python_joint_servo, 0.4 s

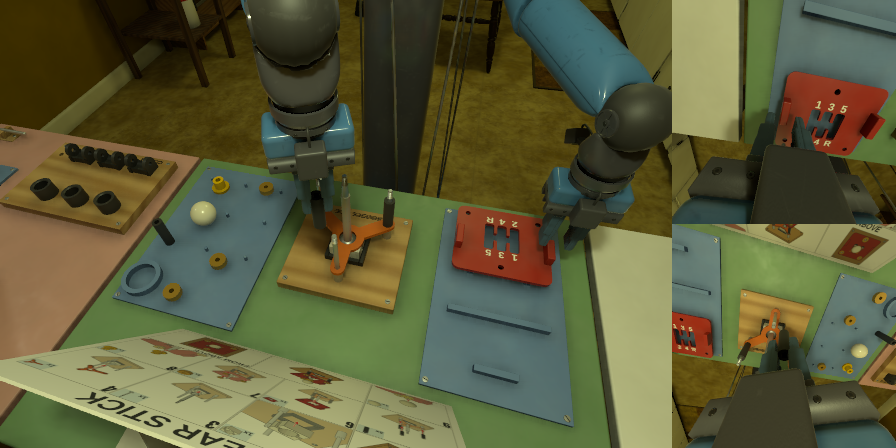R joints -30 9 97 0 -106 6, 432 -14 202, 0 -1 -100, 40 -91 0, 16. L joints 28 -15 97 0 -81 -28, 299 334 61, 0 0 -100, 0 -100 0, 26. Torso joints 830. Base. Camera 738 123 558, -59 -22 -77, -28 96 -6
right.servo_j([-0.523, 0.149, 1.696, -0.004, -1.847, 0.106])
right.gripper.move(0.016)
left.servo_j([0.490, -0.270, 1.690, -0.004, -1.417, -0.491])
left.gripper.move(0.026)
torso.move(0.830)
base.move(0.000, 0.000, 0.000)

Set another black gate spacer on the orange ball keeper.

right.servo_j([-0.559, 0.169, 1.632, 0.001, -1.798, 0.135])
right.gripper.move(0.009)
